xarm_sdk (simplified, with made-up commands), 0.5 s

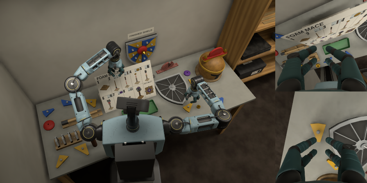R 394 -442 98, 1 0 -100, 72 69 1, 22, tips 19 -19 131, 19 19 131, -19 19 131, -19 -19 131. L 481 79 346, 0 0 -100, -4 -100 0, 22, tips 19 19 131, 19 -19 131, -19 -19 131, -19 19 131. Base. Camera -463 7 1515, 56 -4 -83, -8 -100 0
right.set_servo_cartesian([393.8, -441.9, 97.7, 179.5, 0.2, 133.6])
right.set_gripper_position(165)
right.move_thumb(18.6, -18.8, 131.1)
right.move_index(18.6, 19.1, 131.4)
right.move_middle(-18.6, 19.0, 130.8)
right.move_ring(-18.6, -19.1, 131.4)
left.set_servo_cartesian([481.1, 79.3, 345.5, -179.9, 0.1, -2.3])
left.set_gripper_position(164)
left.move_thumb(18.6, 19.0, 131.0)
left.move_index(18.6, -18.7, 130.7)
left.move_middle(-18.6, -18.7, 130.7)
left.move_ring(-18.6, 19.0, 130.7)
base.move(0.0, 0.0, 0.0)

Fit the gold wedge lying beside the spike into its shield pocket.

right.set_servo_cartesian([384.9, -451.5, 62.3, 180.0, -0.1, 134.3])
right.set_gripper_position(166)
right.move_index(18.6, 19.2, 131.4)
right.move_middle(-18.6, 19.2, 130.8)
right.move_ring(-18.6, -19.2, 131.4)
left.set_servo_cartesian([481.9, 79.5, 345.1, -179.8, 0.1, -2.3])
left.set_gripper_position(167)
left.move_thumb(18.6, 18.9, 130.5)
left.move_index(18.6, -19.1, 130.8)
left.move_middle(-18.6, -19.1, 130.8)
left.move_ring(-18.6, 19.4, 130.8)
base.move(-0.1, 0.0, 0.0)
